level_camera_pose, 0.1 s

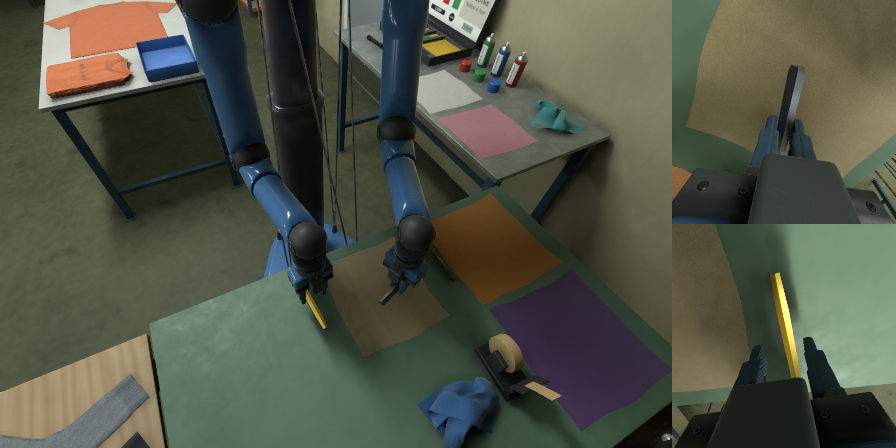R -47 792 414, 0 100 0, -88 0 -48, 45. L 177 801 443, 0 100 0, -71 0 70, 17. Base. Camera 1007, 1 78 63, 100 -2 0
R488698354500600500412500452045 L544700361500600500429500570017 B500500500

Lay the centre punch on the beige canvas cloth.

L542700357500600499439501579000
